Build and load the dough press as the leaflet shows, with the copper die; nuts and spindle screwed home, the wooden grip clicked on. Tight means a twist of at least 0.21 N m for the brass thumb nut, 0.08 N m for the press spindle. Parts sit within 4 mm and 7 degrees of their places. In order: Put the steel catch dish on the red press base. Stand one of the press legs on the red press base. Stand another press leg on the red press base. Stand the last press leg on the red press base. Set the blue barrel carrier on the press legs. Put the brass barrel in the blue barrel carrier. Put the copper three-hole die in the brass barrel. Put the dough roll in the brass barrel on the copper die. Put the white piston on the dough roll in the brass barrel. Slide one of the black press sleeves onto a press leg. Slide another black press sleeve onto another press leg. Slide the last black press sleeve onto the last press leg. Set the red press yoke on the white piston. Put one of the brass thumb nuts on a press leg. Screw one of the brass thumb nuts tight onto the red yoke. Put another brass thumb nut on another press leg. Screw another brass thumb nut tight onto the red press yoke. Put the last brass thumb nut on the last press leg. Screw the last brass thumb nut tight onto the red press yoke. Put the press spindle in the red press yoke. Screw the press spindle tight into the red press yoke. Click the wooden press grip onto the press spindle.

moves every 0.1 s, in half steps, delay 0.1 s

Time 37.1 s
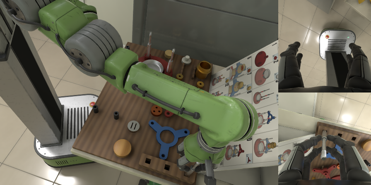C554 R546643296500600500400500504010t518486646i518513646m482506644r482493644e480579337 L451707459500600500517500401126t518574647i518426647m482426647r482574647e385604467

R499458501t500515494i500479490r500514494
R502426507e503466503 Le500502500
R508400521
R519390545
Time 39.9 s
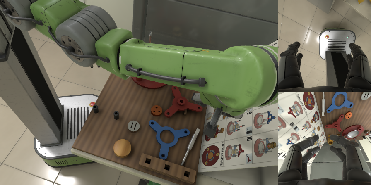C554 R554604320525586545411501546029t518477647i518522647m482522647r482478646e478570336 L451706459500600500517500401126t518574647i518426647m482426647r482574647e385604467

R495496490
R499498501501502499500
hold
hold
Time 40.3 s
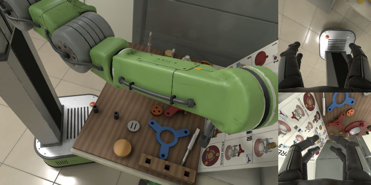C554 R554604317529583548414500551029t518477647i518522647m482522647r482478646e477572333 L451707459500600500517500401126t518574647i518426647m482426647r482574647e385604467

hold
hold
hold
R496498504
hold
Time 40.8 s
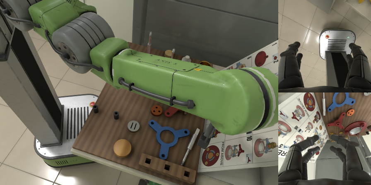C554 R554604317529583548414500551029t518477647i518522647m482522647r482478646e477572333 L451707459500600500517500401126t518574647i518426647m482426647r482574647e385604467

hold
hold
hold
R496502502e500508500 L499504501
R496512502e500516500 L499514501
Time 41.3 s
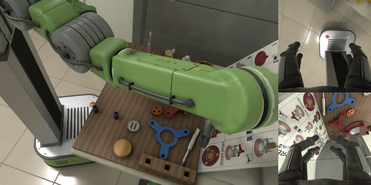C554 R554604317529583548414500551029t518477647i518522647m482522647r482478646e477572333 L451707459500600500517500401126t518574647i518426647m482426647r482574647e385604467

R497524503e501530499 L499526501e500526500
R499534501e501540499 L499536501e500536500
R499546501e501548499 L499548501e503544500
R499556501e500552500 L497556500e506548500
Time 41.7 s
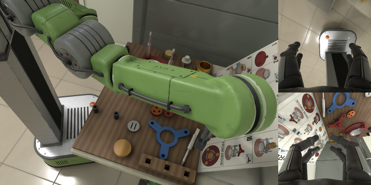C554 R554609317529583548414500551029t518477647i518522647m482522647r482478646e477578333 L451712459500600500517500401126t518574647i518426647m482426647r482574647e385609467

R497552503e500548500 L500552500e503546500
R496546502e500546500 L500548500e501546501
R496540502e500544500 L499544501e500544500
R497542503e500544500 L496544502e500544500
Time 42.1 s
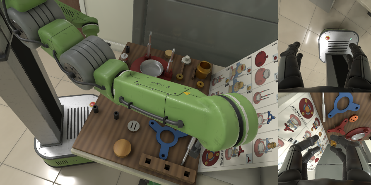C554 R554621317529583548414500551029t518477647i518522647m482522647r482478646e477590333 L451724459500600500517500401126t518574647i518426647m482426647r482574647e386621467

R499538501e501542499 L499540501e497542500
R499540501e501542499 L499540501e497544500
R497542500e500544500 L499544501e500546500
R496546502e500548500 L497548500e500546500
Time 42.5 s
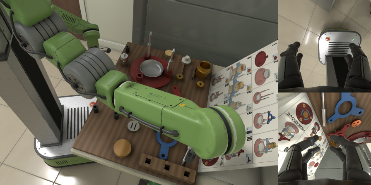C554 R554630317529583548414500551029t518477647i518522647m482522647r482478646e477599333 L451733459500600500517500401126t518574647i518426647m482426647r482574647e386630467

R497544503e500546500 L500546500e501546501
R497542503e501544499 L499544501e500546500
R499540501e501544499 L499542501e499544499
R499540501e501544499 L497542500e497544500
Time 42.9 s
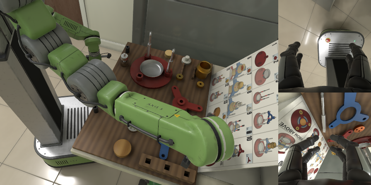C554 R554639318529583548414500551029t518477647i518522647m482522647r482478646e477606333 L451741459500600500517500401126t518574647i518426647m482426647r482574647e386637467

R497534500e501542499 L500536500e496544502
R496524502e501532499 L499526501e494536500
hold
R497502503
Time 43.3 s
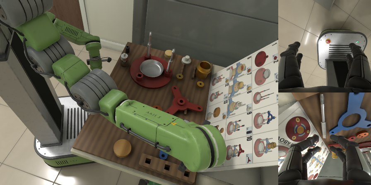C554 R554646317529583548414500551029t518477647i518522647m482522647r482478646e477615333 L451749459500600500517500401126t518574647i518426647m482426647r482574647e385646467

hold
hold
R499498501
hold
R499510499500498500500
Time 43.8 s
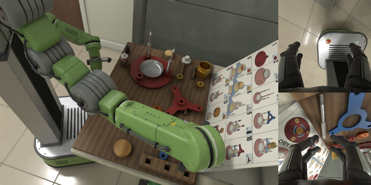C554 R554647318529583548414500551029t518477647i518522647m482522647r482478646e477615333 L451749459500600500517500401126t518574647i518426647m482426647r482574647e385646467

R499526499500496500500
R499536499
R500538500
R499530501
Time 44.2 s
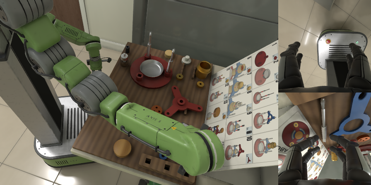C554 R554651317528583549413500549029t518477647i518522647m482522647r482478646e477616333 L451749459500600500517500401126t518574647i518426647m482426647r482574647e385646467

R499520501
R497510503
hold
hold
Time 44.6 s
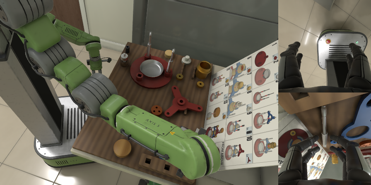C554 R554656317528583549413500550029t518477647i518522647m482522647r482478646e477619333 L451749459500600500517500401126t518574647i518426647m482426647r482574647e385646467

hold
Rt500505500i500496500m500495500r500504500
Ri500495500
Rt500505500i500495500m500495500r500504500
Rt500505500i500495500m500495500r500504500
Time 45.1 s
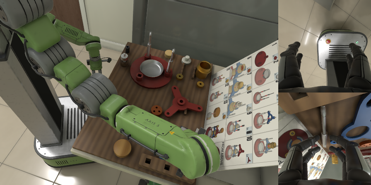C554 R554656317528583549413500550023t518481647i518520647m482519647r482480646e477619333 L451749459500600500517500401126t518574647i518426647m482426647r482574647e385646467

Rt500505500i500495500m500495500r500504500
Rt500505500i500495500m500495500r500504500
Rt500505500i500495500m500495500r500504500
Rt500501500i500499500m500495500r500504501
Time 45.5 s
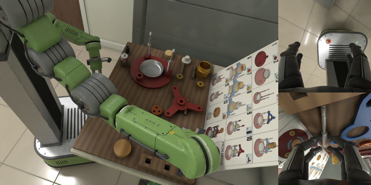C554 R554656317528583549413500550013t518487647i518515647m482513647r482485646e477619333 L451749459500600500517500401126t518574647i518426647m482426647r482574647e385646467

Rm500495500r500504501
Rt500499499m500494500r500505500
Rm500494500r500506500
Rr500506500
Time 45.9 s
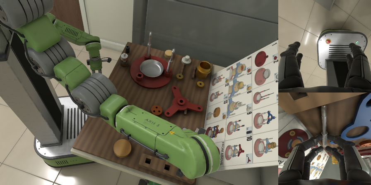C554 R554656317528583549413500550013t518486647i518515647m482508647r482489647e477619333 L451749459500600500517500401126t518574647i518426647m482426647r482574647e385646467

Rt500502500i500497499m500498499r500502499
Rt500505498i500492497m500494496r500506496
Rt500509497i500487495m500489494r500510494
Rt500507497i500489496m500490495r500509495
R497498500t500504499i500494498m500495498r500505498
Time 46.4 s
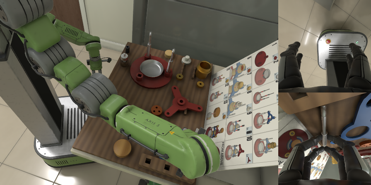C554 R554656317528583549413500550010t518487646i518513646m482505646r482493646e477619333 L451749459500600500517500401126t518574647i518426647m482426647r482574647e385646467

R497496500t500503499i500495498m500496498r500503499
R497492500
R499484501
R499474501
R499468501i500496499r500504498
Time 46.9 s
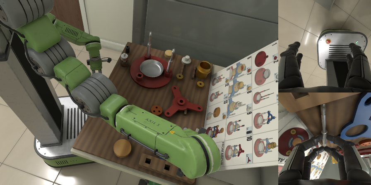C554 R554654317528583549413500550006t518489646i518511645m482505646r482492646e477618333 L451749459500600500517500401126t518574647i518426647m482426647r482574647e385646467

R499472501i500497499m500495498r500505498
R499482501t500502499i500497499m500493497r500507497
Rt500501501i500501502m500499501r500503501
Rt500502502i500500503r500504501
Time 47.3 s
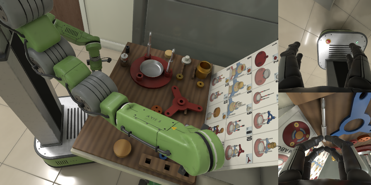C554 R554650317528583548413500550000t518491645i518507644m482505646r482493646e477616332 L451749459500600500517500401126t518574647i518426647m482426647r482574647e385646467

Ri500500502
Rt500497500i500503500m500506499r500495499
Rt500490500i500509500m500511499r500489499
Rt500489500i500511500m500512499r500488499
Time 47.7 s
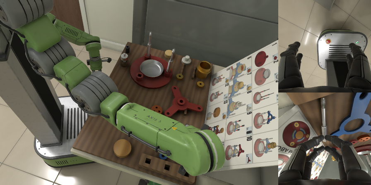C554 R554650317528583549413500550003t518491647i518509646m482508647r482492647e477616332 L451749459500600500517500401126t518574647i518426647m482426647r482574647e385646467

hold
Ri500505500r500495500
hold
hold
R500506506
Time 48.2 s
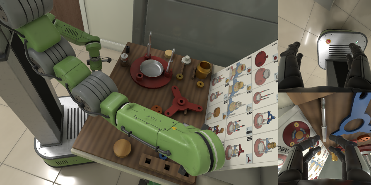C554 R554650317528583549413500550022t518481647i518519647m482519647r482481647e477616332 L451749459500600500517500401126t518574647i518426647m482426647r482574647e385646467

R503516511
R502520510
R500518506
R499516501
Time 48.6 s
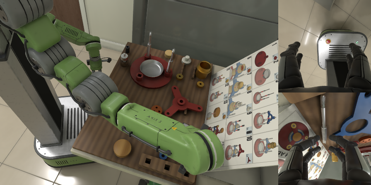C554 R555653318528583549413500550023t518481647i518519647m482519647r482481647e477618333 L451749459500600500517500401126t518574647i518426647m482426647r482574647e385646467

R499514501
R499508501
hold
hold
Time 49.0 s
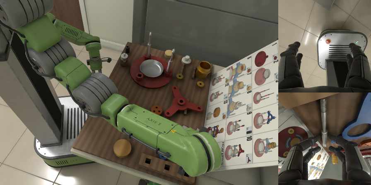C554 R555656318528583549413500550023t518481647i518519647m482519647r482480647e477619333 L451749459500600500517500401126t518574647i518426647m482426647r482574647e385646467

Rt500503500i500497500m500497500r500503500
Rt500506500i500495500m500495500r500505500
Rr500505500
Rt500506500i500495500m500495500r500505500
Rt500506500i500495500m500495500r500505500
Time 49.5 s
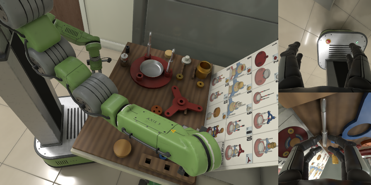C554 R555656319528583549413500550014t518486647i518516647m482515647r482484647e477619333 L451749459500600500517500401126t518574647i518426647m482426647r482574647e385646467

Rt500501500i500499500m500495500r500505500
Rm500495500r500505500
Ri500500499m500495500r500505500
Rm500495500r500506500
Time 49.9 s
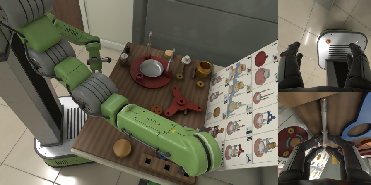C554 R555656318528583548413500550012t518487647i518515647m482510647r482490647e477619333 L451749459500600500517500401126t518574647i518426647m482426647r482574647e385646467

Rt500503499i500497499m500499499r500502499
Rt500506498i500492497m500495497r500505497
Rt500509497i500488496m500491495r500509495
hold
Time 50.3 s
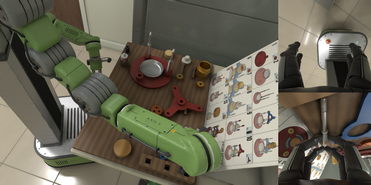C554 R555656318528583549413500550011t518488647i518514646m482507646r482494646e477619333 L451749459500600500517500401126t518574647i518426647m482426647r482574647e385646467

hold
R496496502t500504498i500494498m500497499r500503499
Rr500502499
R497492500
R499488501
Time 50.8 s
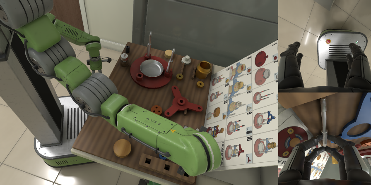C554 R555656319528583549413500550010t518488647i518514647m482506646r482493646e477619334 L451749459500600500517500401126t518574647i518426647m482426647r482574647e385646467

R499484501
R499482501
hold
Ri500499500
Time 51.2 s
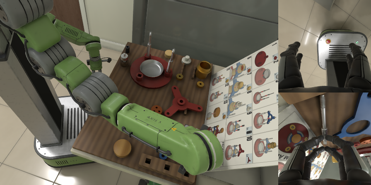C554 R555653318528583548413500550001t518492645i518509645m482506646r482493646e477618333 L451749459500600500517500401126t518574647i518426647m482426647r482574647e385646467

Rt500501500i500499500m500496498r500504498
Rt500502502i500499502m500498501r500503501
hold
Rt500503501i500498502
R494492503t500501499i500498499m500497498r500503498
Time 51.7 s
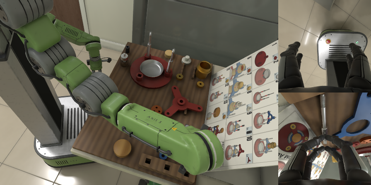C554 R555653318528583549413500550000t518493647i518509647m482507647r482493647e477618333 L451749459500600500517500401126t518574647i518426647m482426647r482574647e385646467

R483472506t500504497i500493496m500491495r500508495
R469460510t500507496i500489495m500487494r500512494
R454464514t500507498i500491497m500488496r500512496
R450478516t500504499i500496499m500493498r500507498
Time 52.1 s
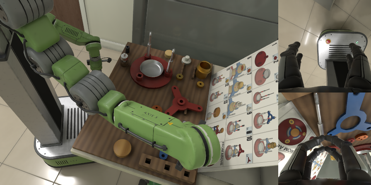C554 R551648320528583548413500550000t518495646i518506646m482506646r482494646e475617334 L451749459500600500517500401126t518574647i518426647m482426647r482574647e385646467

R468490511t500503499m500494498
Rr500506497
Rm500494497
hold
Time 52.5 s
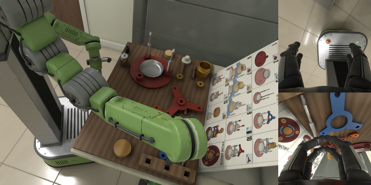C554 R546646321528583548413500550000t518495646i518507646m482506647r482494647e471618337 L450749459500600500517500401126t518574647i518426647m482426647r482574647e385646467

Ri500496498r500506497
Rm500495497
Rt500497501i500502501m500501500r500499500
Rt500477507i500521506m500521506r500479506
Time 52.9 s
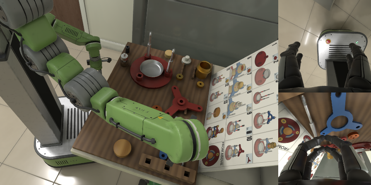C554 R546646321528583549413500550000t518495646i518507646m482506647r482494647e471618337 L451749459500600500517500401126t518574647i518426647m482426647r482574647e385646467

Rt500456506i500537506m500542506r500461506
Rt500446502i500553502m500563500r500440501
Rt500456496i500547497m500549496
Rt500472494i500535494m500532493r500465493
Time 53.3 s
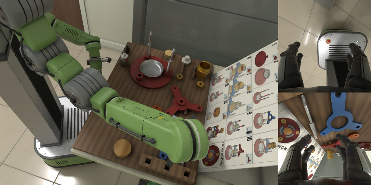C554 R546646321528583549413500550086t518446653i518548653m482554653r482449653e471618337 L451749459500600500517500401126t518574647i518426647m482426647r482574647e385646467

Rt500486495
Rt500493497i500508497r500492497
hold
Rt500501499i500500499m500499499r500501499
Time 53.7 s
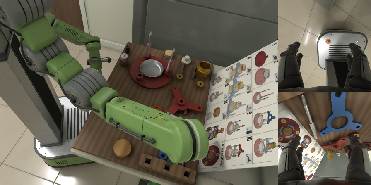C554 R546646321528583549413500550126t518426647i518574647m482574647r482426647e471618337 L451749459500600500517500401126t518574647i518426647m482426647r482574647e385646467

R500498500t500512500i500493500m500493500r500507500
Rt500513500i500488500m500488500r500512500
R503500500t500511500i500489500m500489500r500511500
R503502500t500507499i500490499m500489499r500510499
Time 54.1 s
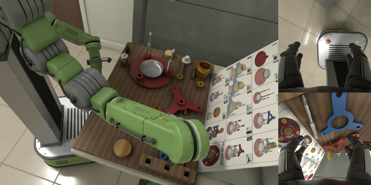C554 R546646321528583549413500550112t518437647i518565647m482565647r482435647e471618336 L451749459500600500517500401126t518574647i518426647m482426647r482574647e385646467

R504500501t500505500i500490499m500489499r500510499
R503500503t500505500i500490500m500489500r500510500
R503500500t500505500i500488500m500488500r500511500
R503500500t500506500i500488497m500487496r500512498
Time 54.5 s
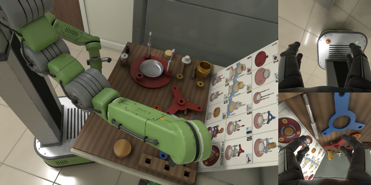C554 R547647321528583549413500549093t518444647i518553647m482552646r482447647e472618336 L451749459500600500517500401126t518574647i518426647m482426647r482574647e385646467

R503500500t500507500i500488494m500488492r500511495
R503502500t500508500i500488488m500487487r500512489
R503502500t500509498i500488487m500488488r500513486
R503500500t500509495i500489490m500489492r500511489
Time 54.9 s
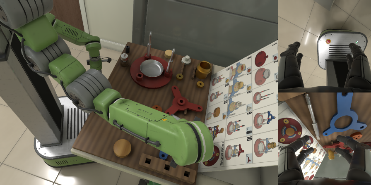C554 R549648321528583549413500550068t518453647i518537638m482535637r482462640e473618336 L451749459500600500517500401126t518574647i518426647m482426647r482574647e385646467

R504498501t500509491i500490495m500490496r500511494
R504498501500502500500t500510488i500490498m500491499r500510498
R501500501t500511489i500489499m500494499r500511499
R501502501t500509493i500494500m500494500r500506500
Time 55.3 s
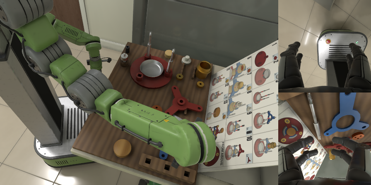C554 R550648320528583549414500550043t518466636i518524631m482523631r482476631e474618335 L451749459500600500517500401126t518574647i518426647m482426647r482574647e385646467

R503502500t500507497i500495500m500495500r500505500
R503500500t500507499i500497500m500495500r500503500
R503500500t500507500
R503500500
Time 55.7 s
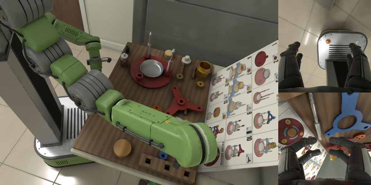C554 R551649320528583548414500550027t518476631i518518631m482518631r482482631e474618335 L451749459500600500517500401126t518574647i518426647m482426647r482574647e385646467

R503500500t500505500r500501500
R503500500t500500499i500499500
R504500501t500502498i500495498m500496498r500505498
R504500501t500503500i500499500m500501500r500501500
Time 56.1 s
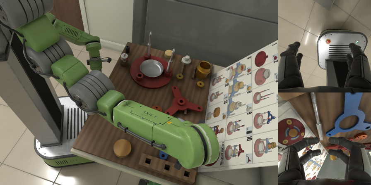C554 R552649320528583549414500550021t518480631i518517631m482517631r482483631e475618335 L451749459500600500517500401126t518574647i518426647m482426647r482574647e385646467

R503500500t500503499i500497498m500497498r500504498
R503500500t500502501i500502501m500502501r500498501
R503500500
R501500501
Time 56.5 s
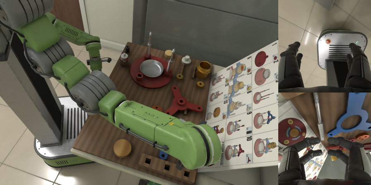C554 R553650320528583549414500550016t518483630i518515630m482515630r482485630e476618334 L451749459500600500517500401126t518574647i518426647m482426647r482574647e385646467

R501500501
R503500500i500501500
R503500500
R503500500
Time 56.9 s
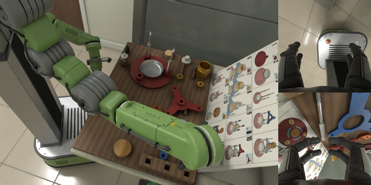C554 R554650319528583548414500550018t518483631i518517631m482517631r482483631e477618334 L451749459500600500517500401126t518574647i518426647m482426647r482574647e385646467

R503500500
R503500500
hold
hold
